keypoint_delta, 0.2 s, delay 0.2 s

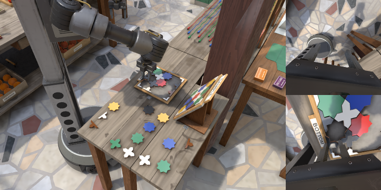R 19 1033 1060, -1 100 0, 82 0 -57, 33. L -168 895 1511, 0 100 -1, 99 0 -11, 80. Base. Camera 1879, 0 75 66, 100 0 0

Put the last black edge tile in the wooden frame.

R499504500511500494491500507 L500500500 B500500500
